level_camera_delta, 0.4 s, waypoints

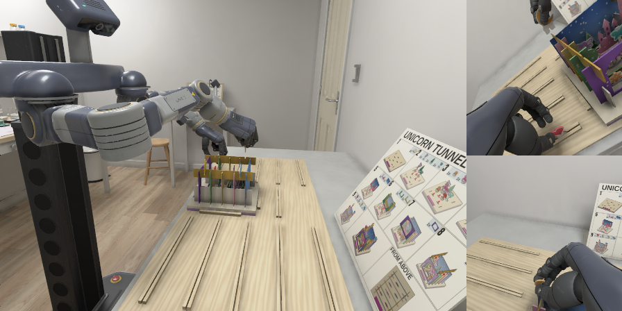R 43 222 872, 14 82 56, 98 -5 -18, 0, tips 15 39 124, 24 52 125, 6 52 125, -10 43 56, -22 42 51. L -66 326 1002, 6 100 -1, -99 6 14, 14, tips 15 -33 124, 24 -61 125, 7 -61 126, -10 -40 66, -21 -39 60. Base. Camera 1197, 0 29 96, 100 -1 0

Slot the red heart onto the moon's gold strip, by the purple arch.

R500505499500500499500t501510497i499495498m500495497r500499501l500500500 L500500500500500500499t500500500i500501500m500500500r500501499l500500500 B500500500
